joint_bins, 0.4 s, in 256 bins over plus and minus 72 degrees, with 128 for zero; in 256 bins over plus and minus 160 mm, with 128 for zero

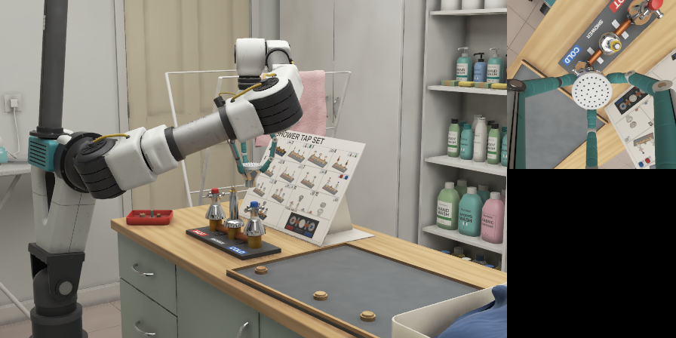R joints 123 43 -92 97 -68 104 -134, 487 -139 1098, 0 0 -100, 98 18 0, 50, tips 0 -31 199, 27 16 199, -27 17 199. Torso joints 270. Base. Camera -575 -1607 1430, 58 79 -18, 81 -59 -1

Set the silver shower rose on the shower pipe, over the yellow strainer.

128 118 128 125 129 126 124 51 128 128 128 128 128 128 128 128 128 128 128 128 128
